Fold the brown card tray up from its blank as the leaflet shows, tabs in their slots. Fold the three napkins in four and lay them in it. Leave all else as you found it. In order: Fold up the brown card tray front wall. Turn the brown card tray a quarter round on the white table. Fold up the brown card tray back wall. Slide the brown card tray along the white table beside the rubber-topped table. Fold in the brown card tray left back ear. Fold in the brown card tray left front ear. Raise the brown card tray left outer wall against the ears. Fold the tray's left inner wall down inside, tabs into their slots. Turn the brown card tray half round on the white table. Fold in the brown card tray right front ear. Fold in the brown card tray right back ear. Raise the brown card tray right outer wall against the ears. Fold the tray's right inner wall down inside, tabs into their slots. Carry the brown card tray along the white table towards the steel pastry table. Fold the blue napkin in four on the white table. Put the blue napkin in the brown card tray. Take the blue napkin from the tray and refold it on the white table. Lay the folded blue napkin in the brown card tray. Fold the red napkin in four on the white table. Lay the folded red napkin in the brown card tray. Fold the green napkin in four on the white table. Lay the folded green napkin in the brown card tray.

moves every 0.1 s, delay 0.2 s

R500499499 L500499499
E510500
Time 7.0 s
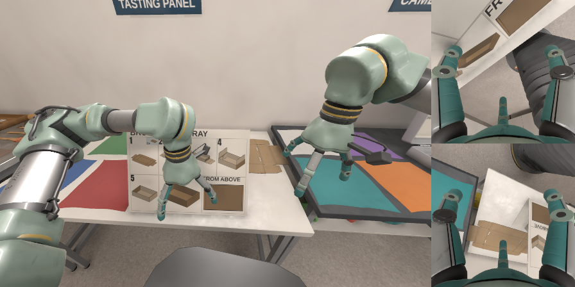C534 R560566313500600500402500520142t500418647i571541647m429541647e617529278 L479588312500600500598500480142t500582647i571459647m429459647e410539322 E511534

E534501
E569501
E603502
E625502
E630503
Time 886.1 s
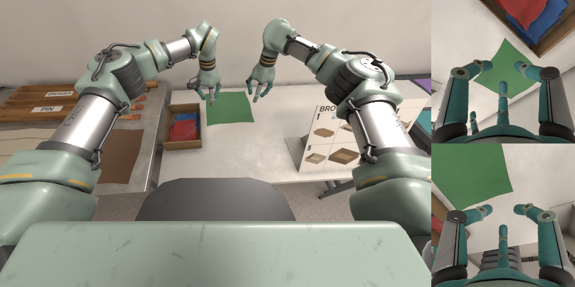C557 R548607385497600502568504427044t500470646i526515647m474515647e582547320 L495607379503600503404502528043t500530647i526485647m474485647e444545326 E500557

R500528498e495530502 L500528499e505529500
R499524498e495528502 L499524498e505527500
R499519498e495525502 L499519498e504525500
Re493517503
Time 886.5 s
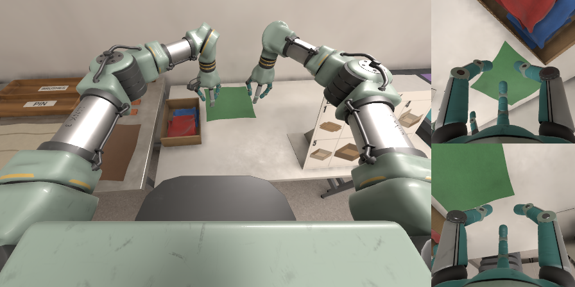C557 R548609385497600502568503427044t500470646i526515647m474515647e582548320 L495608379503600502404502528043t500530647i526485647m474485647e444546325 E500557

hold
hold
R500498498
hold
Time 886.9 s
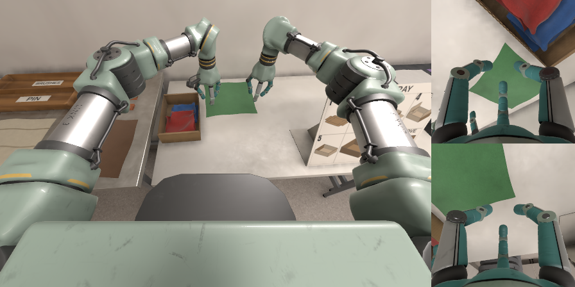C557 R547606385497600502568503427044t500470646i526515647m474515647e582548320 L495605379503600503404502528043t500530647i526485647m474485647e444545325 E500557

hold
hold
R501510500 L501503498
R502520501500500499500 L503507497
R504529502 L505510497
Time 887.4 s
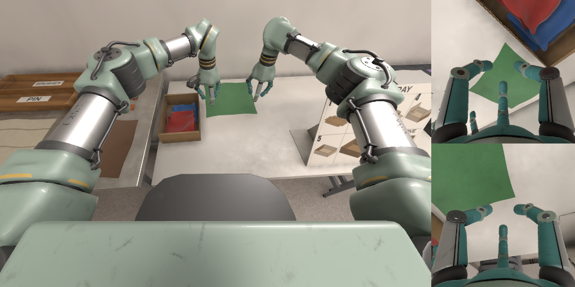C557 R548606385497600502568504427044t500470646i526515647m474515647e582548320 L495606379503600503404502528043t500530647i526485647m474485647e444545326 E500557

R504531503 L505511498
R504530502499499499500 L505511498
R503528502 L505511498500500501500
R502524501 L505511498
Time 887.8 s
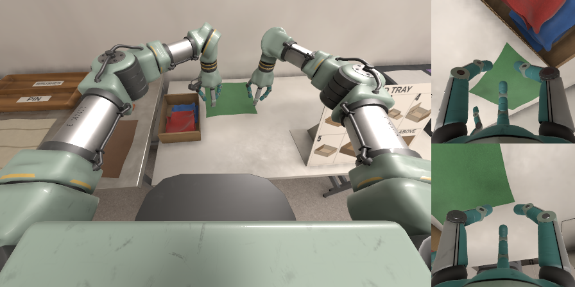C557 R549614386498600502568503427044t500470646i526515647m474515647e580553320 L496609379503600502404502528043t500530647i526485647m474485647e446547326 E500557

R502521500 L504510498
R500518499 L503507498
R500516498
R499514498
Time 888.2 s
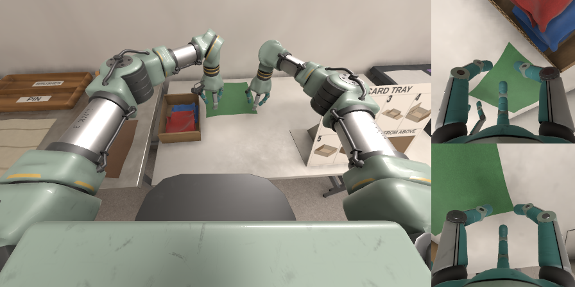C557 R550623387498600501569502428044t500470646i526515647m474515647e577558321 L498613379502600502404501528043t500530647i526485647m474485647e448549325 E500557

R500513498
R500508498
R500504498
hold
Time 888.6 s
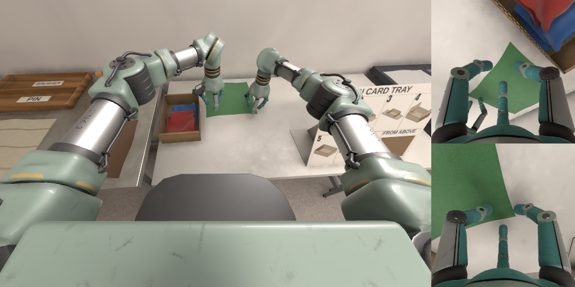C557 R550629387499600501569502428044t500470646i526515647m474515647e576561320 L498614379502600502404501528043t500530647i526485647m474485647e449550325 E500557

hold
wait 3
L498499498
hold
hold
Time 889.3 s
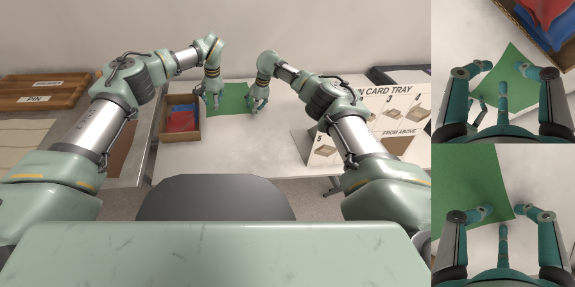C557 R550630387498600501569502428044t500470646i526515647m474515647e576562320 L498614379502600502404501528043t500530647i526485647m474485647e449550325 E500557

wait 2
R499499498
R499500498
R499501498
R499502498
R499502498
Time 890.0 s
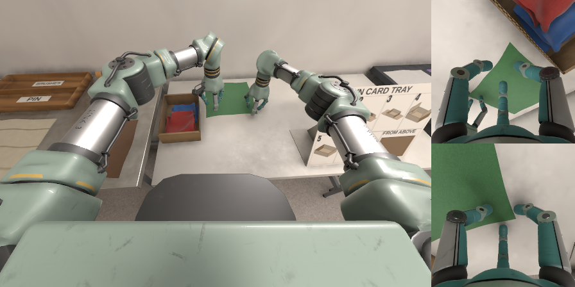C557 R550630387498600501569502428044t500470646i526515647m474515647e576562320 L498614379502600502404501528043t500530647i526485647m474485647e448550325 E500557

R499503498
hold
R499502498
Ri501499500
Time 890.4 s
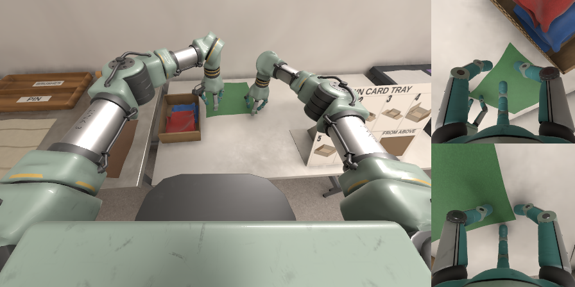C557 R550631387499600501569502428043t500470646i526515646m474515647e576563321 L498614379502600502404501528043t500530647i526485647m474485647e448550326 E500557

hold
hold
R499501497t500504500i497498500m504498500
hold
Rt500504500
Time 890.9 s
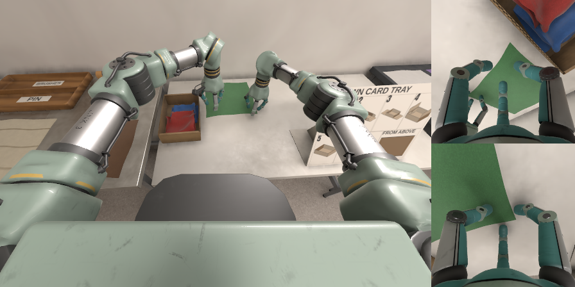C557 R550631388499600501569501428043t500470646i526515646m474515646e575563321 L498614379502600502404501528043t500530647i526485647m474485647e449550326 E500557

Rt500504500i497498500m503498500
Rt500504500m503498500
Rt500504501i497498501m503498501
Rt500504501i497498501m503498501
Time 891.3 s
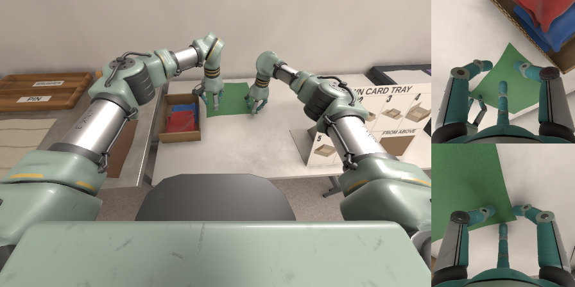C557 R550631387499600501569501428035t500476646i522513646m478513646e575563321 L498614379502600502404501528043t500530647i526485647m474485647e449550326 E500557

R500501498t500505500m503498500
Rt500506500i496497500m504497500
Rt500506500i496497500m505497500
Rt500505500i496497500
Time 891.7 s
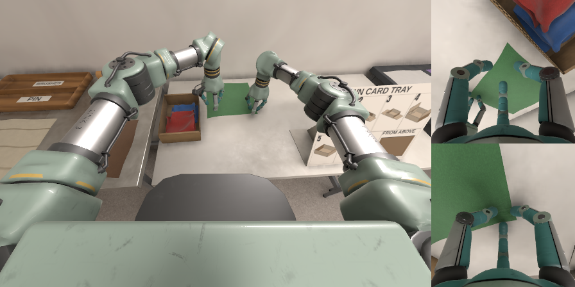C557 R550631387499600501569502428026t500481647i520512647m481511647e576563321 L498614379502600502404501528043t500530647i526485647m474485647e449550326 E500557

Rt500505500i496497500m504497500
Rt500505500i496498500m504497500
Rt500505500i496498500m504497500
Rt500505500i496498500m504497500
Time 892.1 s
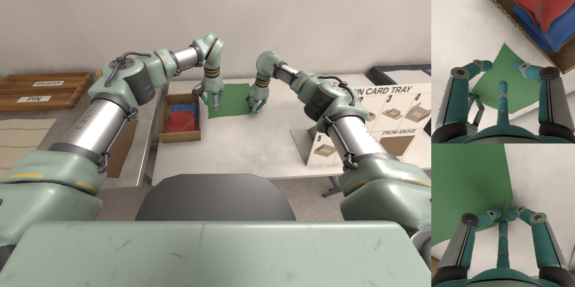C557 R550631387499600501569502428015t500488647i515509647m486508647e576563321 L498614379502600502404501528043t500530647i526485647m474485647e449550326 E500557

Rt500505500i496498500m504497500
Rt500505500i496498500m504498500
Rt500505500i496497500m505497500
Rt500500499i495497500
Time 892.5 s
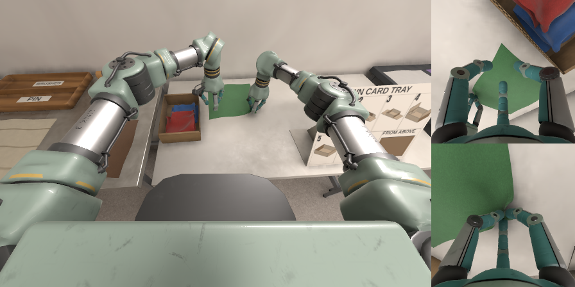C557 R550631387498600501569502428005t500494647i511507647m490506647e576563321 L498614379502600502404501528043t500530647i526485647m474485647e449550326 E500557

Rt500500499i494496499m501499499
R500502498i493496499
Rt500503499i497498498m504498498
Rt500508496i491495495m510494495
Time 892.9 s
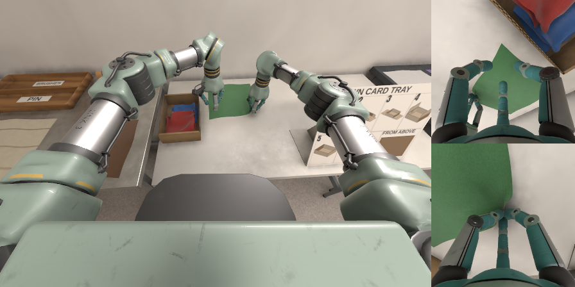C557 R550631388499600501569502428004t500492648i509505648m490505648e576563321 L498614379502600502404501528043t500530647i526485647m474485647e449550326 E500557

R499501497t500513493i486491490m516491491
R499501497t500515491i482489487m520489487
hold
R499501497
Ri483489488
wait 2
R499497497500501500500 L499506498499500500500
R499492496 L499513498
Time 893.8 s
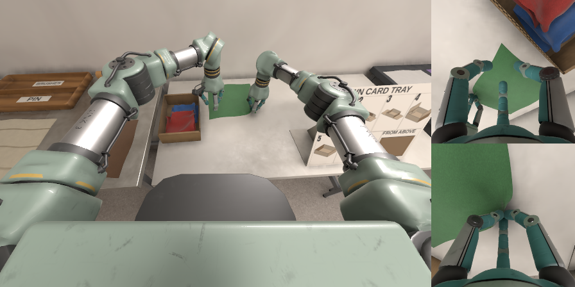C557 R550631387499600501569502428001t500493647i507506647m491506647e576563321 L498614379502600502404501528043t500530647i526485647m474485647e448550326 E500557

R498488496 L499520497
R498484497500501500500 L498522497
R498484497 L498522496
R498484497500502500500 L498520497
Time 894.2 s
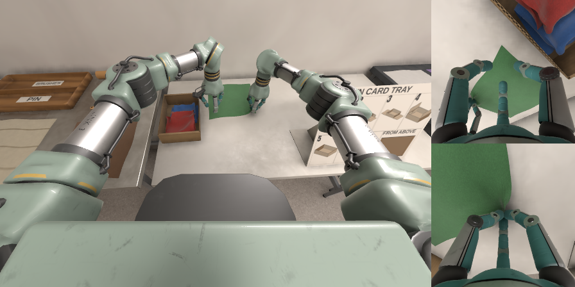C557 R550629387499600501569502427001t500493647i507506647m491506647e577562320 L498618378502600501404501528043t500530647i526485647m474485647e449552325 E500557

R498488497 L499514497
L499507498
hold
hold
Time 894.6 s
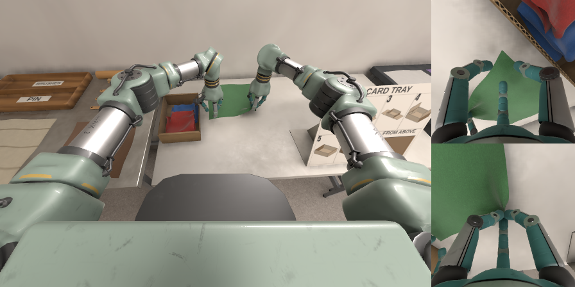C557 R550625386499600501567502426001t500493647i507506647m491506647e578559320 L498625378502600501404501528043t500530647i526485647m474485647e449557325 E500557

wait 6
L499504498
L499508498
L499513499
L499513499
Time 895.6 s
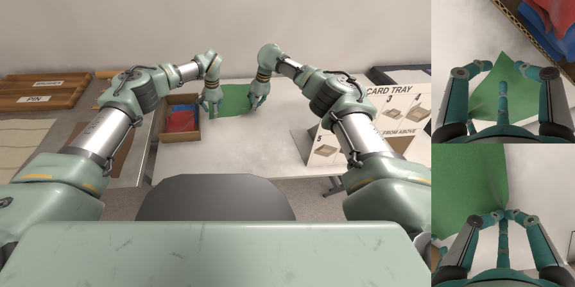C557 R549625386499600501567502426001t500493647i507506647m491506647e578559320 L498626378502600501404501528043t500530647i526485647m474485647e449557325 E500557

R499498498 L499509499501499500500
hold
hold
hold
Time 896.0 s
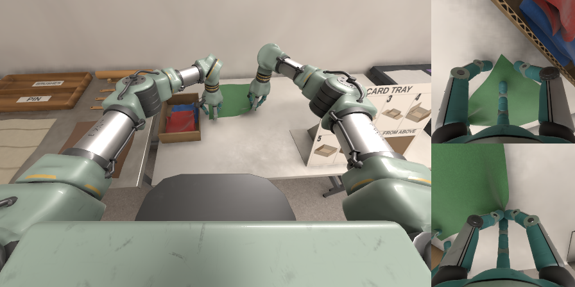C557 R549625386499600501567502426001t500493647i507506647m491506647e578559320 L498630378502600502404501528043t500530647i526485647m474485647e450560324 E500557

hold
L499500498
R499499498 L499501498
L499503498
L499503498
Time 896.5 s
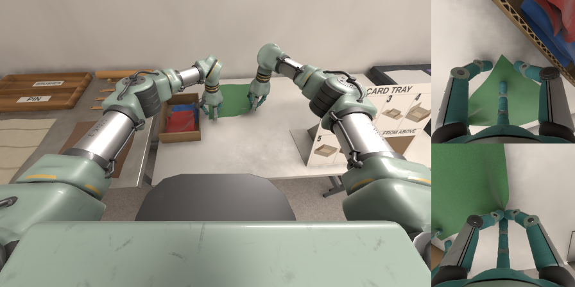C557 R549625386499600501567502426001t500493647i507506647m491506647e578559320 L498630378502600502404501528043t500530647i526485647m474485647e450560324 E500557

L499503498
L499503499
hold
L499502499i501499500
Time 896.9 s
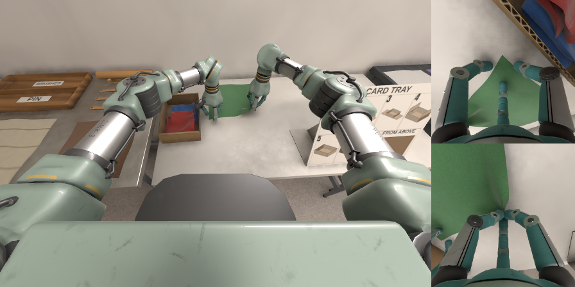C557 R549625387499600501567502426001t500493647i507506647m491506647e577559321 L498631378502600502404501528043t500530647i525486646m474485647e450561325 E500557

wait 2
Li500498501m499499500
hold
R499498498
R495498497 Lm499500500
R491498496501499500500
R487498495 Lm499500500
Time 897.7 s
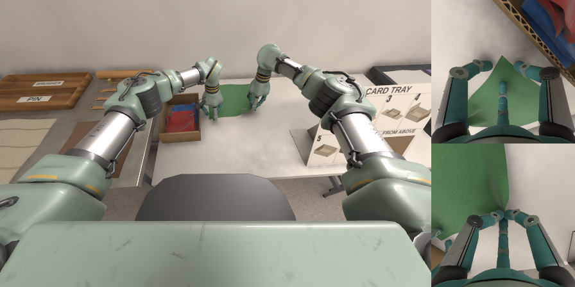C557 R549625387499600501567502426001t500493647i507506647m491506647e577559321 L498631378502600502404501528043t500530646i526485646m474485647e451561325 E500557

R486499495
R489499496
Lt500501501i500498502
hold
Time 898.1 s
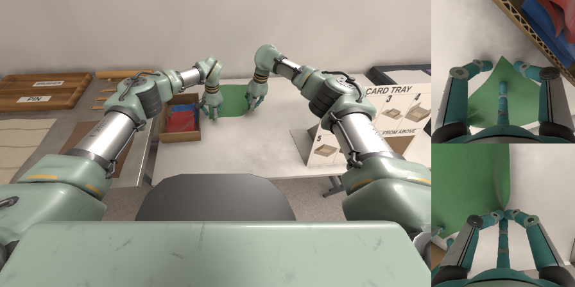C557 R546625386499600502568502427001t500493647i507506647m491506647e577560321 L498631378502600502404501528044t500530646i526486646m474485647e451561325 E500557

Lm501500500
Li501497501
hold
hold
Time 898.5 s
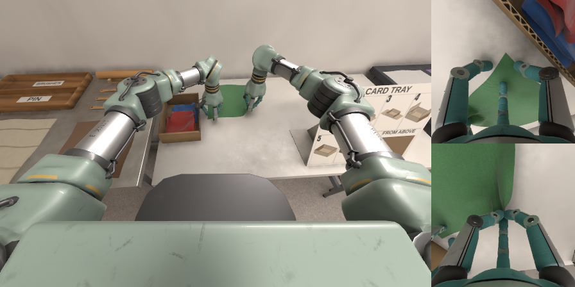C557 R545625385498600502568502427001t500493647i507506647m491506647e577560321 L498631378502600502404501528043t500530647i526486647m474485647e451561325 E500557

Lt500495500i496501501m503502500
Lt500494500i495502500m504503500
hold
L499502499t500494500i495503500m504503500
Lt500494500i495503500m504502500
Lt500494500m504502500
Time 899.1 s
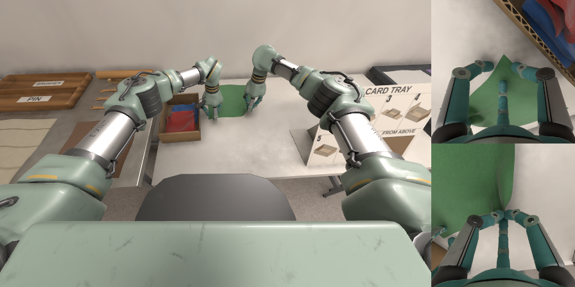C557 R544625385498600502568502427001t500493647i507506647m491506647e577560321 L498631378502600502404501528035t500525647i523487647m478487647e451561325 E500557

Lt500494500i495502500m504502500
L499501498t500494500i496502500m504502500
Lt500494500i496502500m504502500
Lt500494500i496503500m504502500
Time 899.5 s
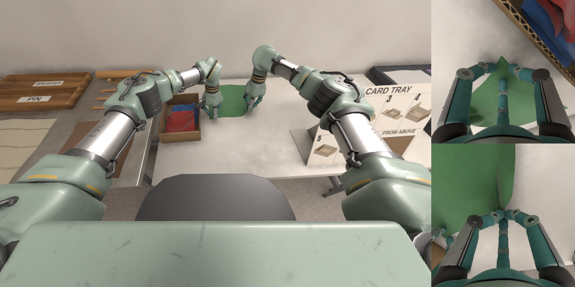C557 R544625385498600502568502427001t500493647i507506647m491506647e577560321 L498631378501600502404501527024t500518647i518490647m482490647e451561325 E500557

Lt500494500i496503500m504503500
L500502498t500494500i496502500m505503500
Lt500495500i496502500m505503500
L499502498t500494500i495502500m505503500
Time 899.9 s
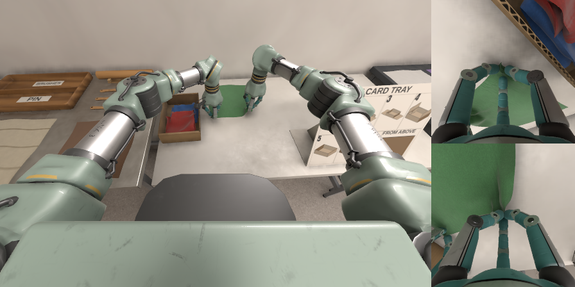C557 R545625385498600502568502427001t500493647i507506647m491506647e577560321 L498631378501600502404501528012t500511647i514492647m486492647e450561325 E500557

Lt500494500i495502500m505503500
L499502498t500498499i494503499m501501499
Lt500495497i495503497m506504497
Lt500489494i488507493m513508493
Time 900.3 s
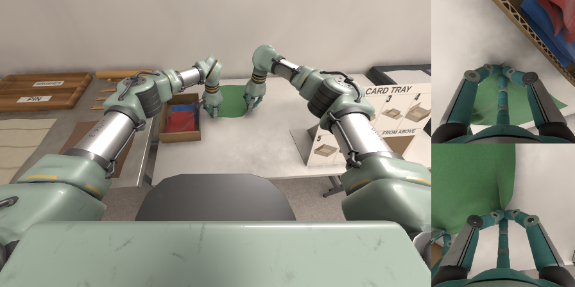C557 R545625385498600502568502427001t500493647i507506647m491506647e577560321 L498631379502600502404501527006t500507648i512493648m489493648e450560325 E500557

L499502498t500484492i482510489m519511489
Lt500483491i480512488m520513487
Li481512488
hold
